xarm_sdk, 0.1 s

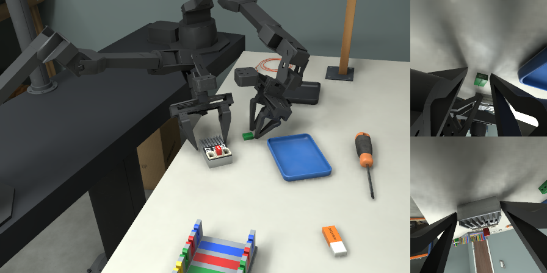R 373 -33 18, 47 -46 -75, 70 71 1, 66. L 445 60 15, -37 -30 -88, 65 -76 -1, 35. Camera 793 -754 581, -43 72 -55, 88 48 -6
right.set_servo_cartesian([373.1, -32.6, 18.3, 179.6, 41.2, 135.1])
right.set_gripper_position(850)
left.set_servo_cartesian([445.4, 59.8, 15.3, -179.1, 28.5, 40.9])
left.set_gripper_position(452)

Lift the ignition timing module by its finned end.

right.set_servo_cartesian([376.2, -35.4, 15.8, 179.6, 41.2, 135.1])
right.set_gripper_position(639)
left.set_servo_cartesian([447.7, 57.6, 15.2, -180.1, 28.4, 40.6])
left.set_gripper_position(132)
